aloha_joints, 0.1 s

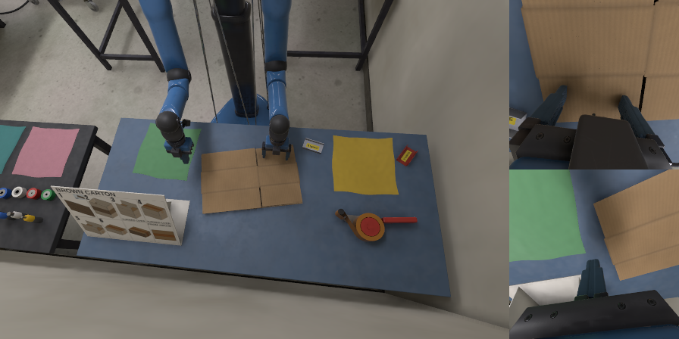R joints -13 19 100 -3 -107 11, 565 -118 136, 21 0 -98, -1 100 0, 0. L joints 7 1 103 3 -96 -6, 472 247 24, 14 -4 -99, -1 -100 4, 94. Torso joints 702. Base. Camera 920 260 1067, -34 -9 -94, -10 99 -6
[0.114, 0.023, 1.792, 0.056, -1.675, -0.113, 1.00, -0.220, 0.330, 1.741, -0.049, -1.861, 0.195, 0.00, 0.702, 0.000, 0.000, 0.000]

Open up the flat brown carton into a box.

[0.124, 0.021, 1.781, 0.069, -1.669, -0.146, 1.00, -0.221, 0.333, 1.737, -0.051, -1.861, 0.196, 0.00, 0.701, 0.000, 0.000, 0.000]
